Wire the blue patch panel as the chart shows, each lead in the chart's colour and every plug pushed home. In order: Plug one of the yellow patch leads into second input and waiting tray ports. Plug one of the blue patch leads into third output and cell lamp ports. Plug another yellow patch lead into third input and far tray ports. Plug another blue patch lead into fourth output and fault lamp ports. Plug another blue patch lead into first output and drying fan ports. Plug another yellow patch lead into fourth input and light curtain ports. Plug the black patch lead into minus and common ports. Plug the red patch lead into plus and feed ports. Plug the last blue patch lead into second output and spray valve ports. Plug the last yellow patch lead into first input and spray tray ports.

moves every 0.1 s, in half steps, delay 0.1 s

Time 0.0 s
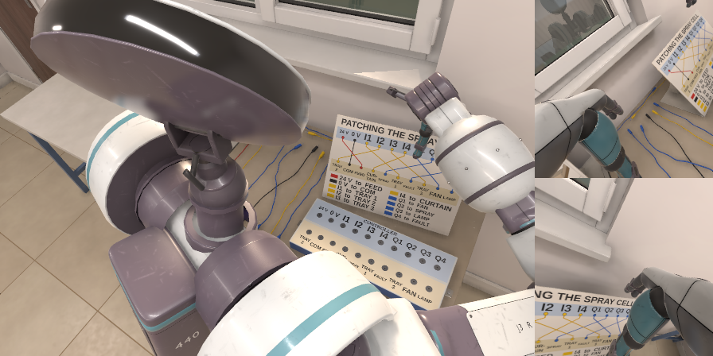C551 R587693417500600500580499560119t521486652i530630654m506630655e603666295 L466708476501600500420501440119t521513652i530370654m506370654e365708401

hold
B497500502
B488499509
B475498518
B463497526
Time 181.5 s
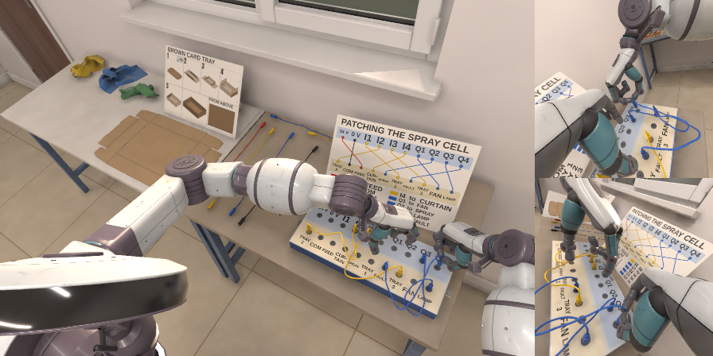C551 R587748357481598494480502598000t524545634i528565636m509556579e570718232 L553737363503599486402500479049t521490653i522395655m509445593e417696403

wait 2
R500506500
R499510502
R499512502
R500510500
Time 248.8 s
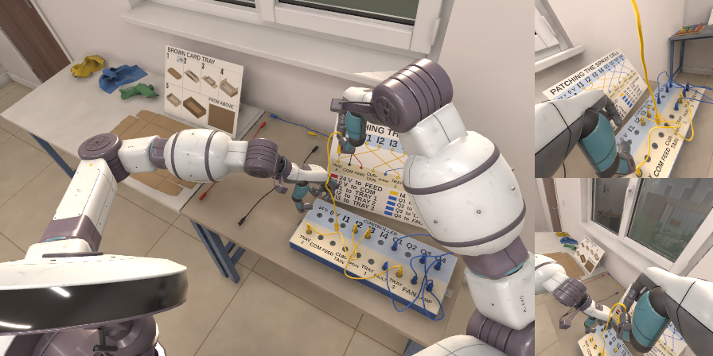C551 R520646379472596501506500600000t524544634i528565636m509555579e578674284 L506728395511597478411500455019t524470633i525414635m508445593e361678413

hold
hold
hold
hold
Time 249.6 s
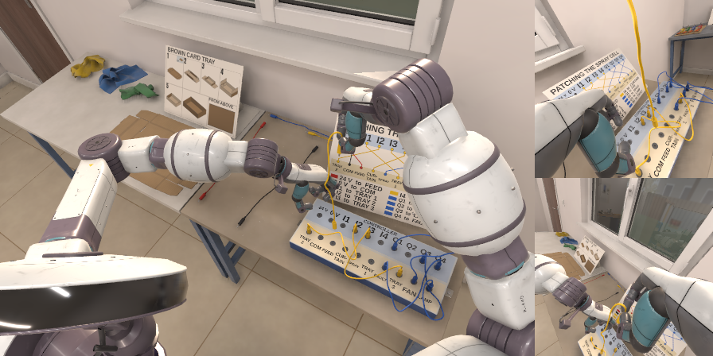C551 R520646379472596501506500600000t524544634i528565636m509555579e578674284 L506728395511597478411500455019t524470633i525414635m508445593e361678413

hold
hold
hold
hold
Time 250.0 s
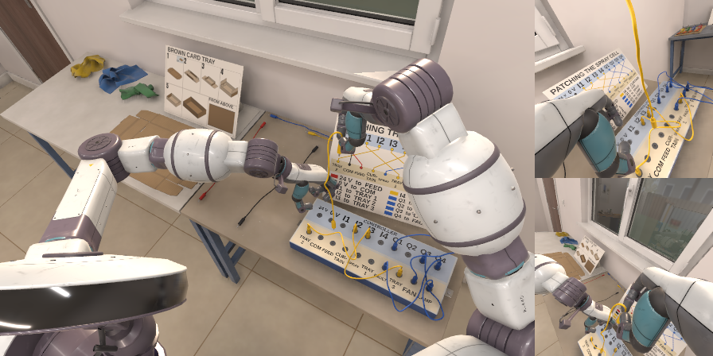C551 R520646379472596501506500600000t524544634i528565636m509555579e578674284 L506728395511597478411500455019t524470633i525414635m508445593e361678413

hold
hold
hold
hold
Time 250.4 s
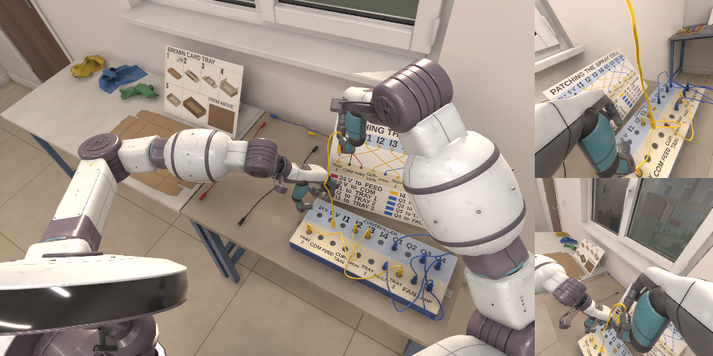C551 R520646379472596501506500600000t524544634i528565636m509555579e578674284 L506728395511597478411500455019t524470633i525414635m508445593e361678413

hold
hold
hold
hold
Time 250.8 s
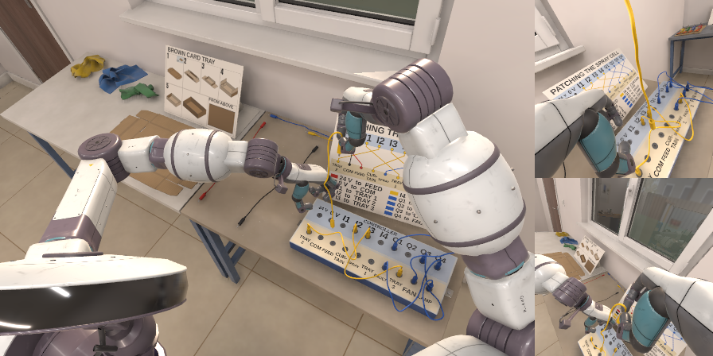C551 R520646379472596501506500600000t524544634i528565636m509555579e578674284 L506728395511597478411500455019t524470633i525414635m508445593e361678413

hold
hold
L504498495
L508496489498500499500
L515496479
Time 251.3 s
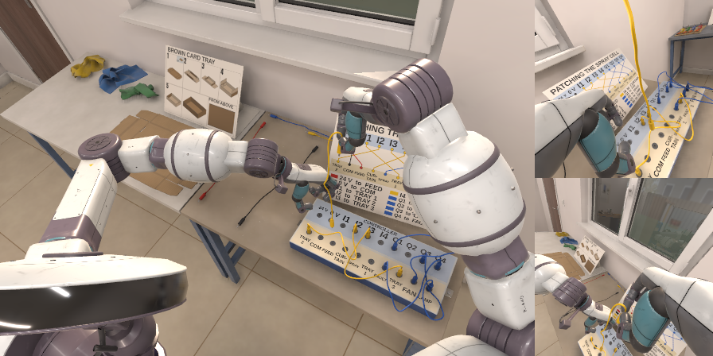C551 R519646379472596501506500600000t524544634i528565636m509555579e578674284 L506728394511597478411500455019t524470633i525414635m508445593e362678413

L520496473498500499500e522500504
L522496469e525498503
L520496470
L514498478
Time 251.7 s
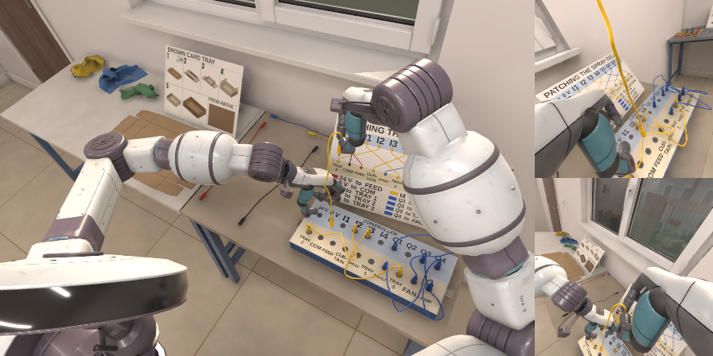C551 R520646379472596501506500600000t524544634i528565636m509555579e578674284 L510727388512597477411500455019t524470633i525414635m508445593e367678414

L508500486
L503500492
hold
hold
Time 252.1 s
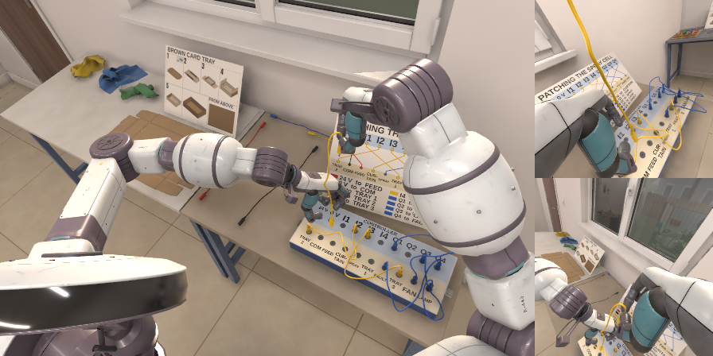C551 R520646379472596501506500600000t524544634i528565636m509555579e578674284 L512727385512597477411500455019t524470633i525414635m508445593e369679414

hold
L502500497t500497500i501504500
L503502492t500495500i501505500
L506504485502500501500i501505500
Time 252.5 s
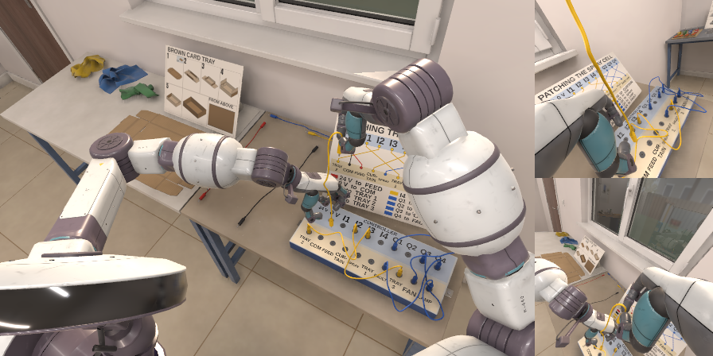C551 R519646379472596501506500600000t524544634i528565636m509555579e578674284 L512727385512597477411500455017t524468633i526416635m508445593e369679414

L507502483i500505500
L508500486t500498500i500505500
L505500489i500505500
Lt500498500i501505500
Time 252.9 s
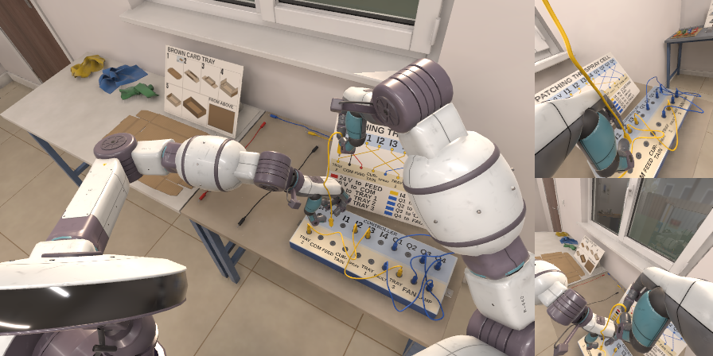C551 R520646379472596501506500600000t524544634i528565636m509555579e578674284 L513727382511597478411500455010t524465633i526422635m508445593e371680414

Lt500497500i501505500
Lt500496500i501505500
Lt499496500i500505500
Lt499496500i500505500
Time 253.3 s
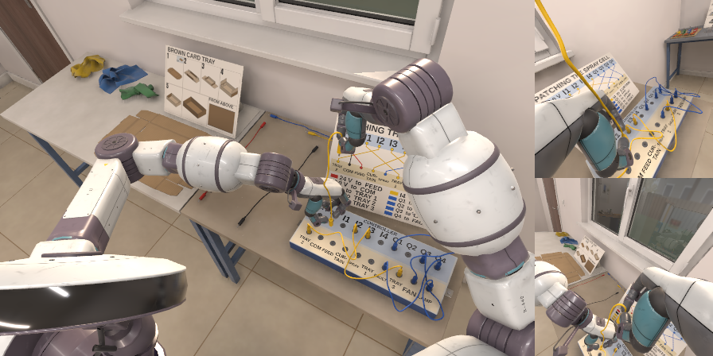C551 R519646379472596501506500600000t524544634i528565636m509555579e578674284 L513727381511597478411500455003t524461633i527429635m508445593e372680414

Lt500496500i500505500
Lt501496500i501505500
Lt501495500i501505499
Lt500495500i501505499
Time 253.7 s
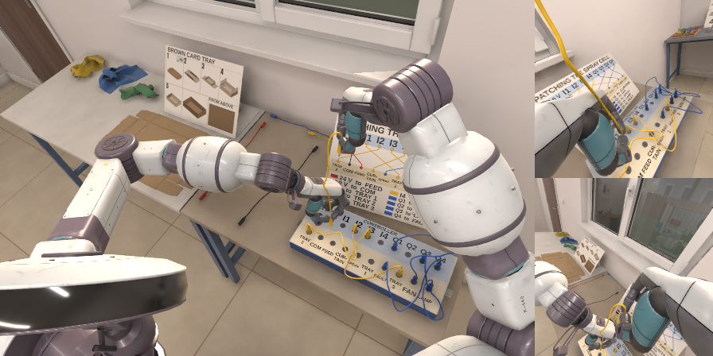C551 R520646379472596501506500600000t524544634i528565636m509555579e578674284 L513727381511597478411500455000t524456634i528434636m508445593e372680414

Lt500499499i500501499
Lt500497498i500504498m500500498
Lt500495498i501505497m500501496
Lt500495498
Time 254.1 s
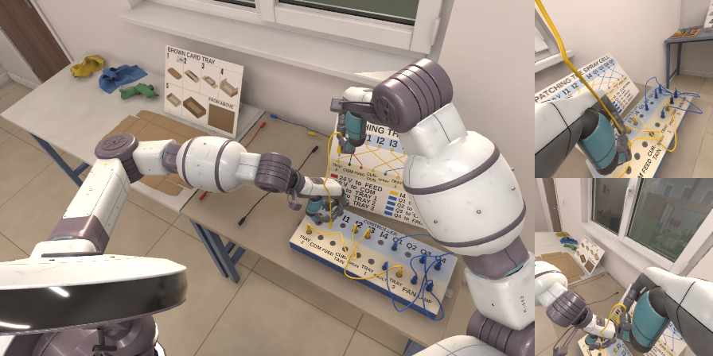C551 R520646379472596501506500600000t524544634i528565636m509555579e578674284 L513727381511597478411500455000t524456634i528435636m508445593e372680414

Li501506497m500500496
R501500498 Lm500500496
R508504493 Lm500500496
R517510483 Lm500500496
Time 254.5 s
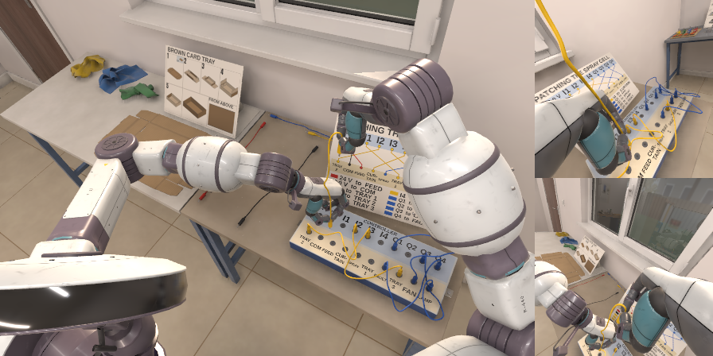C551 R520646379472596501506500600000t524544634i528565636m509555579e579674283 L513727381511597478411500455000t524456634i528435636m509446587e372680414

R531520468
R544530453 L501500498m500500496
R556538440
R564542433 L504500498m500500497
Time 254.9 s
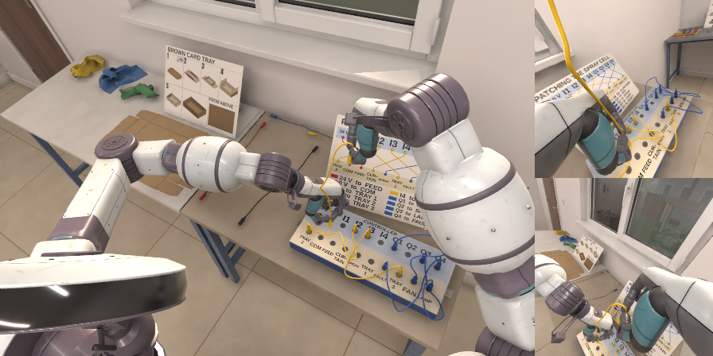C551 R527651371473596502506500600000t524544634i528565636m509555579e582679269 L513727381511597478411500455000t524456634i528435636m509446582e372680414

R567548432 L509504494502506501500m500499498
R563552434498498499500 L516508492503512502500
R553562444498496499500 L527514487503518502500
R539572459498494499500 L536520482503524502500e542494503
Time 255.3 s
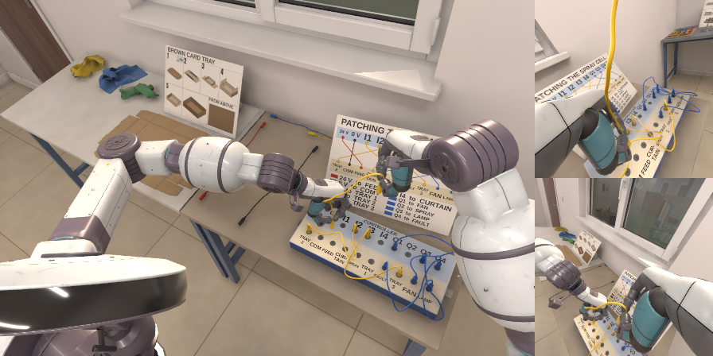C551 R541662357473596502505500600000t524544634i528565636m509555579e584686247 L516728380509597479408500460000t524456634i528435636m509445580e376680414

R525586476500490497500 L537528480505524504500e546498501
R513598489498488496500 L533534485505522504500
R502604497498488496500 L523542489500516503500
R499608502498486496500 L512548494500510500500
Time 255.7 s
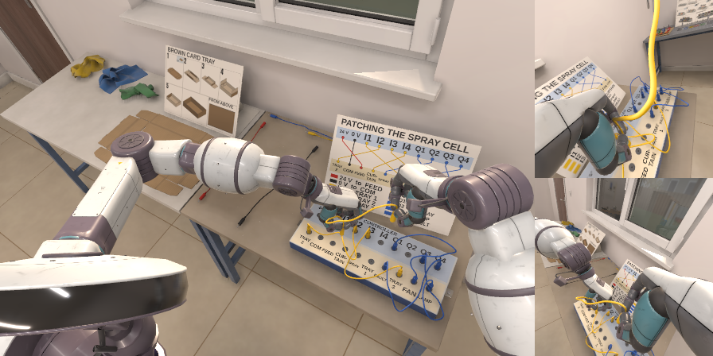C551 R545681352475597499498501600000t524544634i528565636m509555579e582693234 L523735376503598481403498477000t524456634i528435636m509445580e385682414

R497608500499486494500 L504546498500504500500
R497608500499486494500 L500542500
R498608499501486496500 L500536500
R499606502501488496500 L500528500e500510497
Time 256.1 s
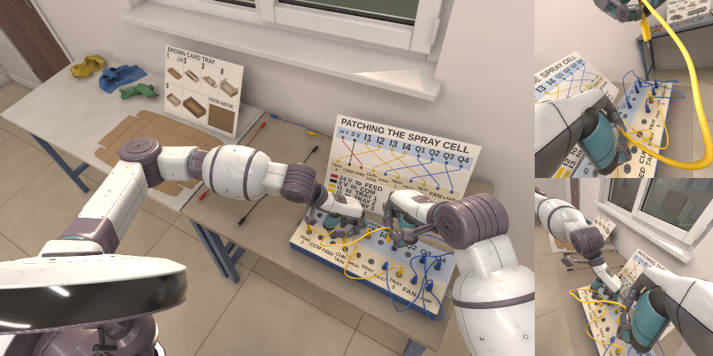C551 R545704352479598495487502599000t524544634i528565636m509555579e578701228 L524744375502598480402498479000t524456634i528435636m509445580e386687412

R500604500500490497500 L500518500e500502500
R498600499500492497500 L500510500
R498586499 L500506500
R500570500
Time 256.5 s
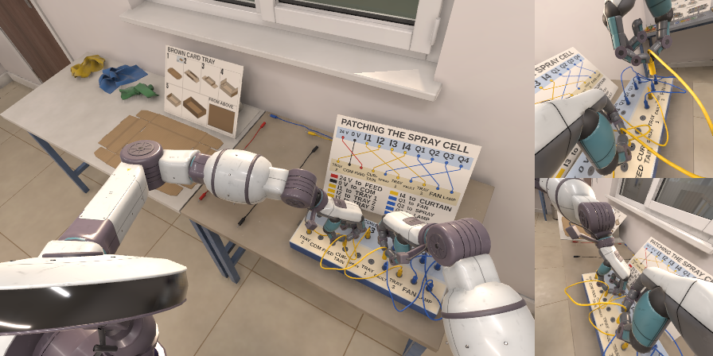C551 R545727352481598494480502598000t524544634i528565636m509555579e574708223 L524748375502598480402498479000t524456634i528435636m509445580e386687412

R500552500
R498534499
R500516500
hold
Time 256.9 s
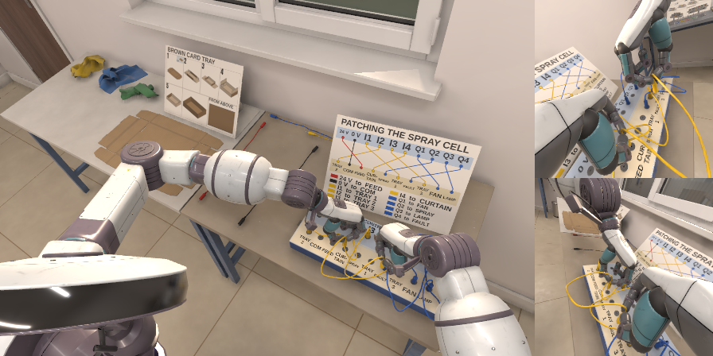C551 R545736352481598494480502598000t524544634i528565636m509555579e573711221 L524748375502598480402498479000t524456634i528435636m509445580e386687412

hold
hold
hold
hold
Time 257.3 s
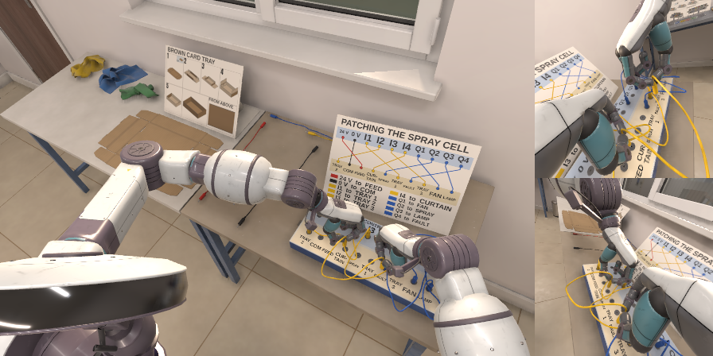C551 R545737352482598494480502598000t524544634i528565636m509555579e573711221 L524748375502598480402498479000t524456634i528435636m509445580e386687412

hold
hold
R500500500500498500500
hold
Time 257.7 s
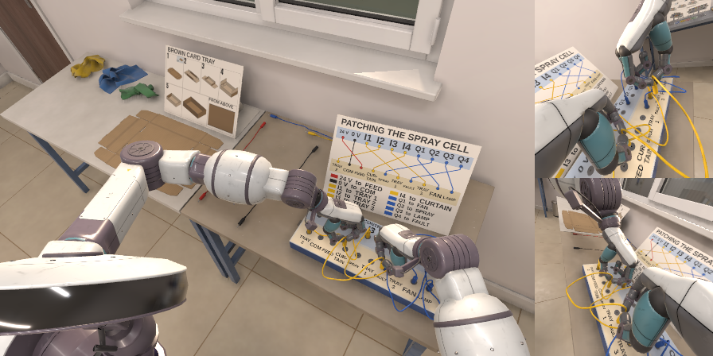C551 R545737352482598494480502598000t524544634i528565636m509555579e573711221 L524748375502598480402498479000t524456634i528435636m509445580e386687412

hold
hold
hold
hold
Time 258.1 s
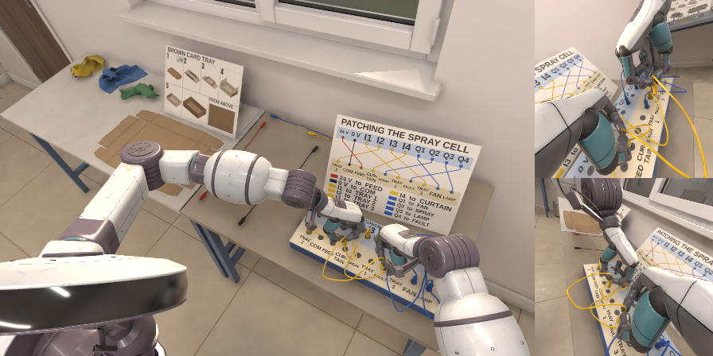C551 R545737352482598494479502598000t524544634i528565636m509555579e573711221 L524748375502598480402498479000t524456634i528435636m509445580e386687412

L504504498
L507510498
L504514498
L502512501
L499512502
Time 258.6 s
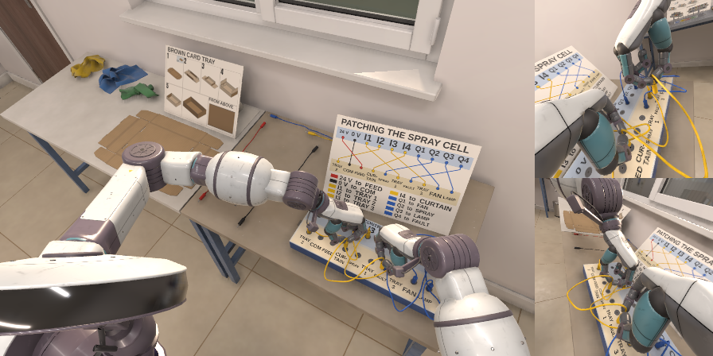C551 R545737352482598494479502598000t524544634i528565636m509555579e573711221 L525750375502598480402498479000t524456634i528435636m509445580e387689412

L497514500500500497500
L497516500499500494500
L494514501499500492500
L494512501498500493500
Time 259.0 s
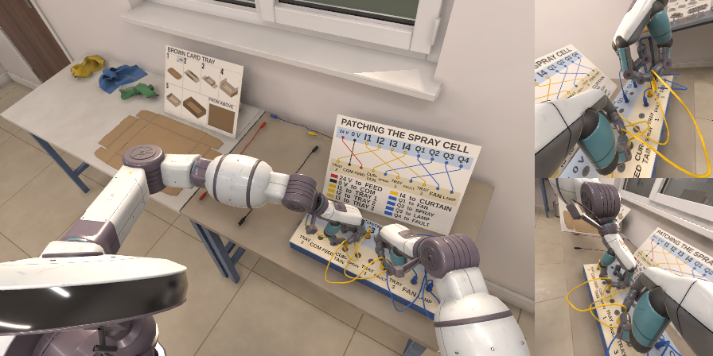C551 R545737352482598494479502598000t524544634i528565636m509555579e573711221 L525752375505598480402501479000t524456634i528435636m509445580e384691411

L496510502
R500500500
R500500500
hold
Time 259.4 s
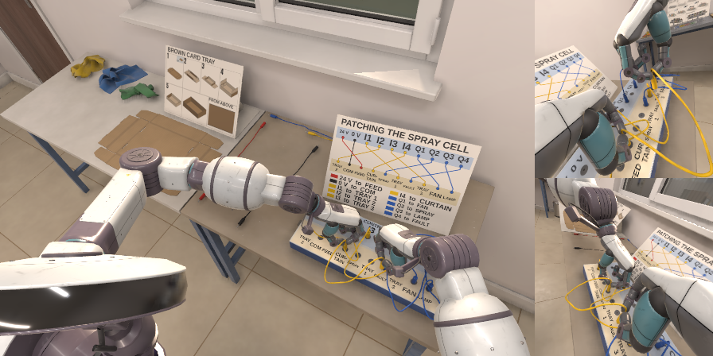C551 R545737352482598494479502598000t524544634i528565636m509555579e573711221 L524753375507598479402503479000t524456634i528435636m509445580e383692411

hold
L501510498510500503500
L501514496519500504500
L501518496524498505500
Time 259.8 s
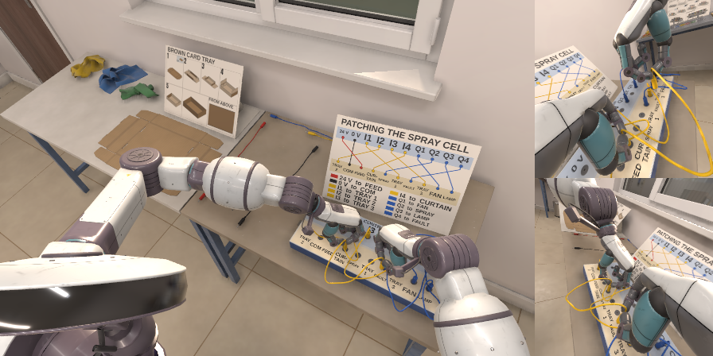C551 R545736352482598494479502598000t524544634i528565636m509555579e573711221 L524754376507598482402503479000t524456634i528435636m509445580e384692411

L500524497521498505500
L498530499512500504500
L497536500
L498530503
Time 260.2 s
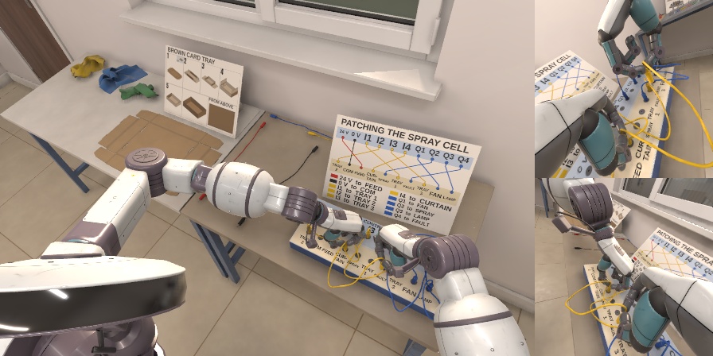C551 R545736352482598494479502598000t524544634i528565636m509555579e573711221 L525756375505600495402503479000t523457633i528435636m509445580e387693410

L498522503e500502500
L497514500e502498501
L497508500
L498506499
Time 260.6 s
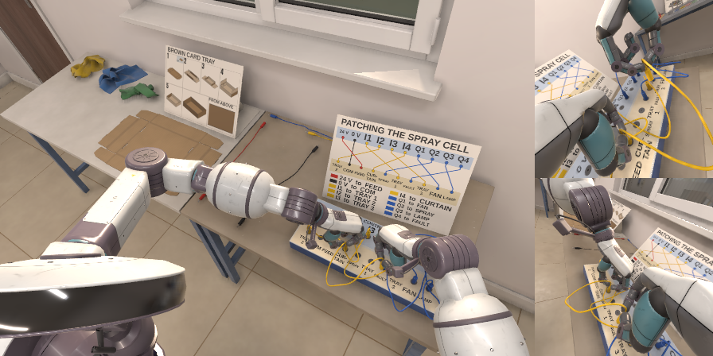C551 R545737352482598494479502598000t524544634i528565636m509555579e573711221 L525756376504600495402503480000t523457633i528435635m509445580e387692411

hold
hold
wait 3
Lt501496501i500503500
Lt501507510i497489510m500501505
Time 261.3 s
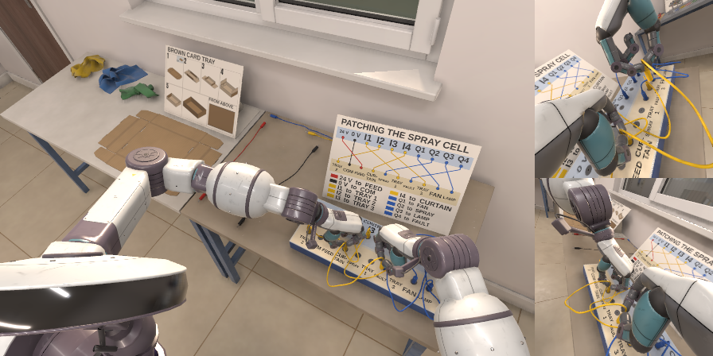C551 R545736352482598494479502598000t524544634i528565636m509555579e573711221 L524756376504600495402503480000t523456633i528435636m509445580e387692411

L498506499t499524518i495470517m500501506
Lt498530517i494464516m500500507
L500516500t499531512i497475507m500499508
Lt500513503i498482502m500500507
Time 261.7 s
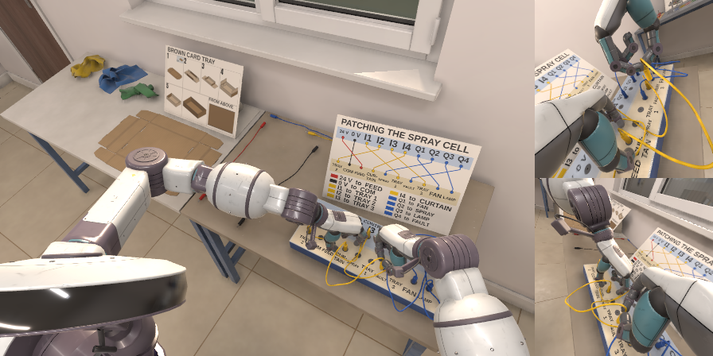C551 R545737352482598494479502598000t524544634i528565636m509555579e573711221 L524757375504600495402503480035t522480652i522403654m509446587e387693411

Lt499508501i499487501
Li500501500
Lt499499500i501511498m500500497
Lt500496500i501512498m500501496
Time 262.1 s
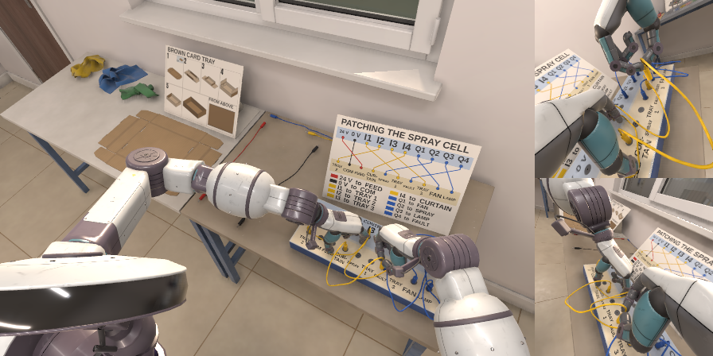C551 R545736352482598494479502598000t524544634i528565636m509555579e573711221 L524757375504600495402503479049t522490653i521395655m509446592e387693410

Lt500495500i501507494m500500496
L500498500t500498500i500502495m500500496
L500496500i500499496m500500496
L500494500t500501500i500498497m500499497
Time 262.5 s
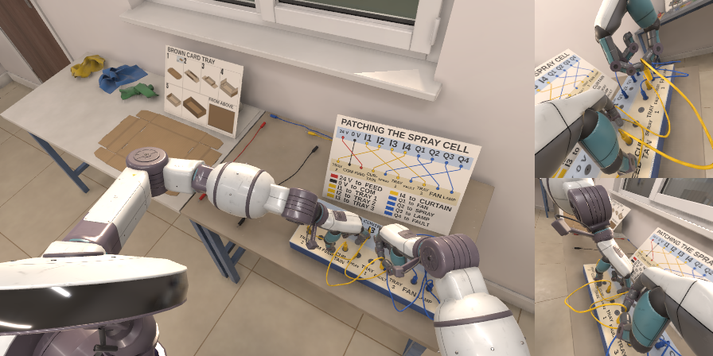C551 R545737352482598494479502598000t524544634i528565636m509555579e573711221 L524756375504600495402503479039t521486653i522405649m509446587e387693411

L499492502i500498498m500499500
L499488502i500498498m500500502
L498482506t500501500m500500503
L497474510i500499499m500500503
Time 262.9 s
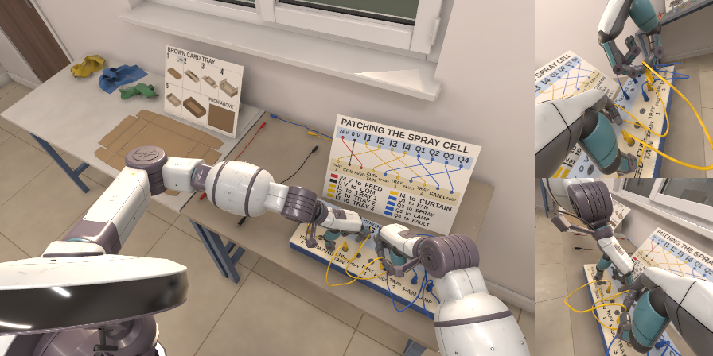C551 R545737352482598494479502598000t524544634i528565636m509555579e573711221 L524754376504600495402503479042t522487653i522403646m509446587e387691411

L494464518i500500499
L488458526497500500500t500501499i500496508m500500505e483466510
R502498507 L481458533494500501500t501502500i499492510
R506494519 L476460537492500501500
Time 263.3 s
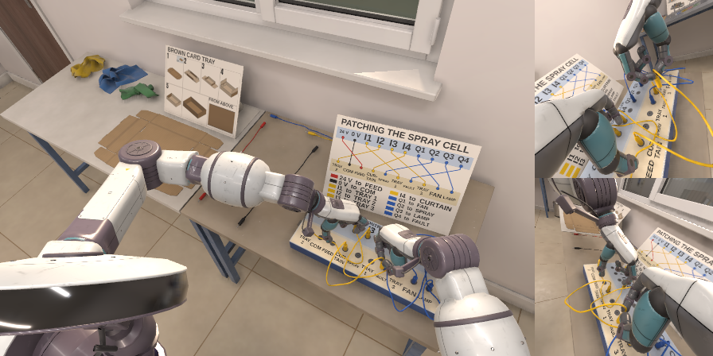C551 R545736352482598494479502598000t524544634i528565636m509555579e573711221 L522746380504600494402503479045t522488653i522399651m509446591e385687412

R510488537 L476466532490500500500t500502500
R516480553 L484470523490500500500
R521476567 L493480510492500501500
R524474579 L503486502t499500500
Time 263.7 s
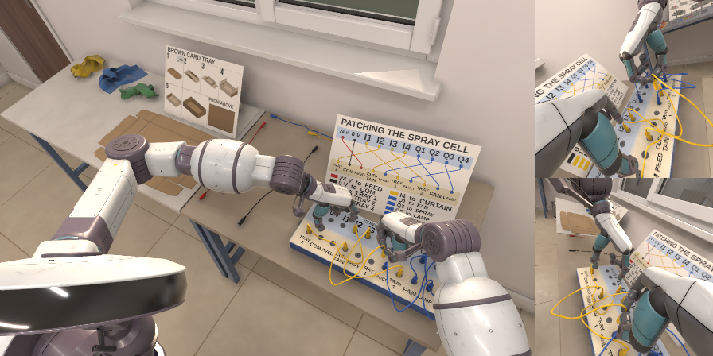C551 R548733361481598494479502598000t524544634i528565636m509555579e573712230 L518739386504599488402501479049t522490653i521395655m509445593e378682414

R528472584 L507492498499500502500
R526474583
R521486573
R518504557 L500500500
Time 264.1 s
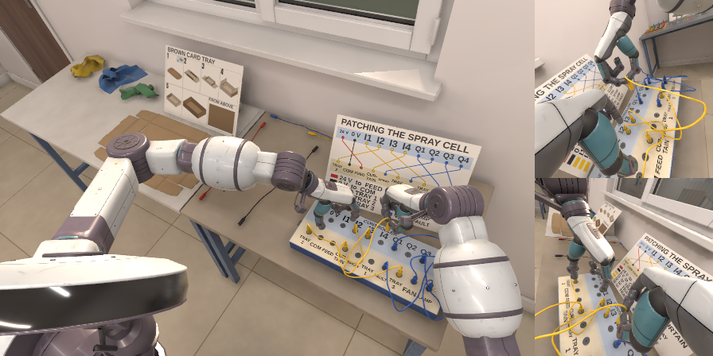C551 R554728379481598493479502598000t524544634i528565636m509555579e572713249 L519738385503599487402500479049t521490653i521395655m509445593e379681414

R512526538
R506544519
R502552501
R494550491
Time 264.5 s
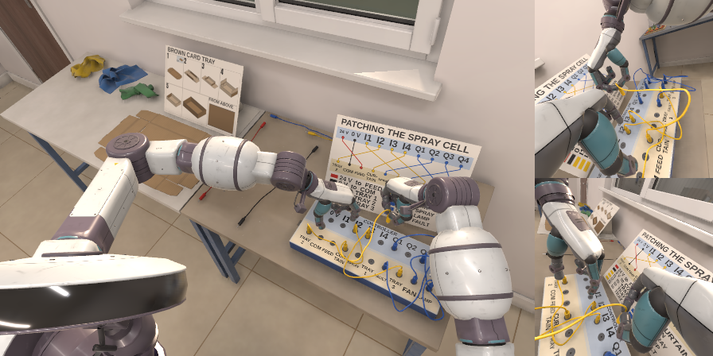C551 R556736386481598493479502598000t524544634i528565636m509555579e570716257 L519738386503599487402500479049t521490653i521395655m509445593e379681414

R489544482
R485538477
R486532478e501508468
R489528482
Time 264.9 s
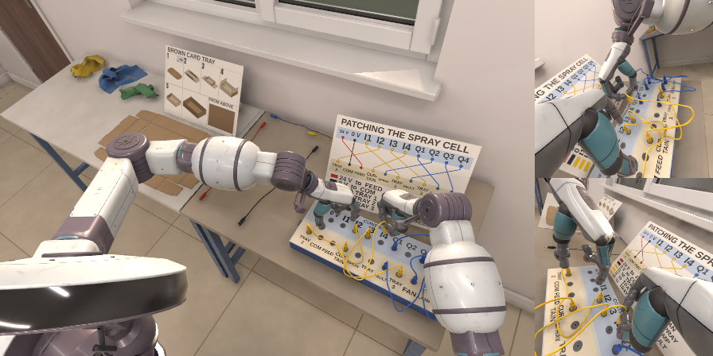C551 R553744382482598494479502598000t524544634i528565636m509555579e569719251 L519738385503599487402500479049t521490653i521395655m509445593e379681414

R492522487
R496514492
R500506497
R498504499
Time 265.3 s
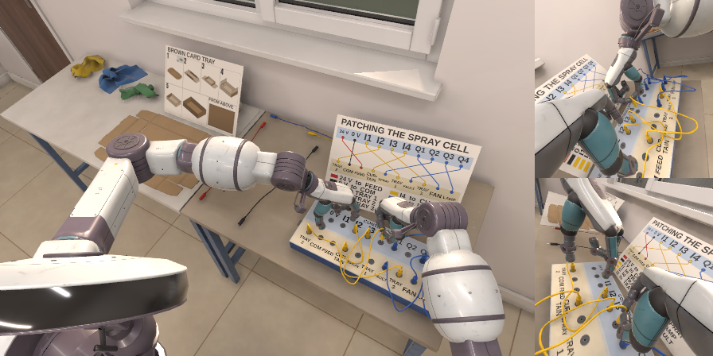C551 R552747380482598494479502598000t524544634i528565636m509555579e569720248 L519738385503599487402500479049t521490653i521395655m509445593e379681414

hold
hold
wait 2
R499506504
R500514507
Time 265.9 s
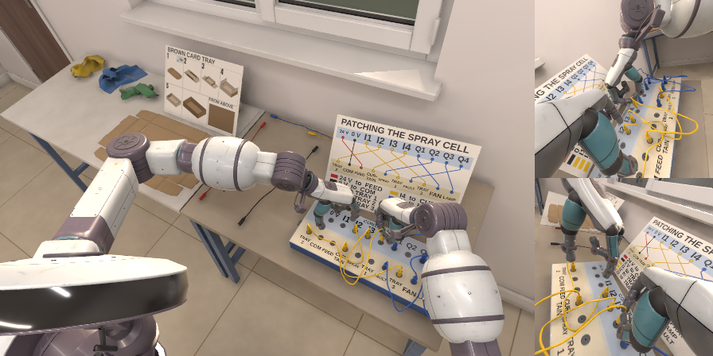C551 R552748380482598494479502598000t524544634i528565636m509555579e569720248 L519738385503599487402500479049t521490653i521395655m509445593e379681414

R499516504
R499514502
R500514500
R500514500503500500500
